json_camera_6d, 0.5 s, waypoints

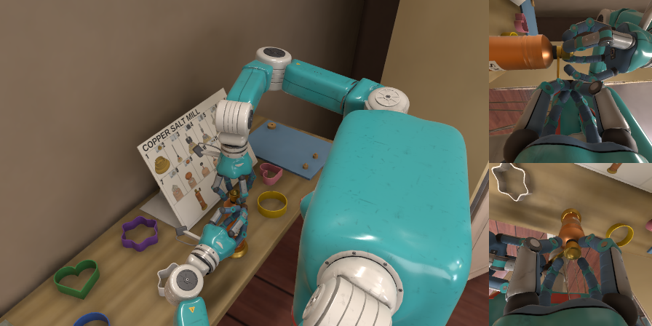R -24 72 1000, -1 79 62, 88 -28 38, 37, tips 0 -25 123, 25 0 123, 0 25 123, -25 0 123. L -11 116 951, 51 -59 62, -63 -75 -20, 6, tips 0 10 123, 10 0 124, 0 -10 123, -9 0 123. Base. Camera 1697, 1 -79 -62
{"right": {"position": [-0.024, 0.072, 1.000], "rotation": [-0.470, -0.549, 0.692, 0.883, -0.282, 0.375], "gripper": 0.037, "thumb": [0.000, -0.025, 0.123], "index": [0.025, 0.000, 0.123], "middle": [0.000, 0.025, 0.123], "ring": [-0.025, 0.000, 0.123]}, "left": {"position": [-0.011, 0.116, 0.951], "rotation": [-0.590, 0.288, 0.755, -0.627, -0.753, -0.202], "gripper": 0.006, "thumb": [0.000, 0.010, 0.123], "index": [0.010, 0.000, 0.124], "middle": [0.000, -0.010, 0.123], "ring": [-0.009, 0.000, 0.123]}, "base": [0.000, 0.000, 0.000]}

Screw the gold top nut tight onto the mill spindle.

{"right": {"position": [-0.022, 0.072, 1.000], "rotation": [-0.993, 0.062, -0.099, -0.116, -0.616, 0.779], "gripper": 0.037, "thumb": [0.000, -0.025, 0.123], "index": [0.025, 0.000, 0.123], "middle": [0.000, 0.025, 0.123], "ring": [-0.025, 0.000, 0.123]}, "left": {"position": [-0.011, 0.116, 0.951], "rotation": [-0.589, 0.288, 0.755, -0.627, -0.752, -0.202], "gripper": 0.007, "thumb": [0.000, 0.010, 0.123], "index": [0.010, 0.000, 0.124], "middle": [0.000, -0.010, 0.123], "ring": [-0.009, 0.000, 0.123]}, "base": [0.000, 0.000, 0.000]}
